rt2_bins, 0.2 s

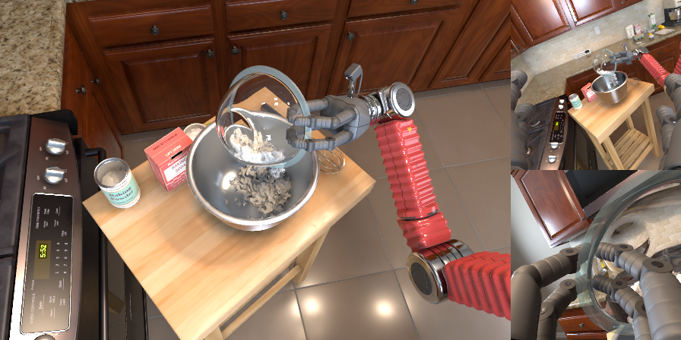R 291 -601 1217, 90 32 31, 42 -80 -42, 0, tips 18 -8 144, 18 6 145, -18 3 143, -18 -10 146. L 408 50 1425, -11 -99 -7, -92 13 -37, 126, tips 18 74 147, 18 -74 147, -18 -74 147, -18 74 147. Camera 439 -246 1738, -12 -49 -87, -98 20 2

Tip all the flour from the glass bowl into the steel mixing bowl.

0 120 123 128 144 104 132 255 128 128 128 128 129 129 128 128 129 128 128 128 128 128 128 128 128 128 0 128 128 128 128 128 128 128 128 128 128 128 128
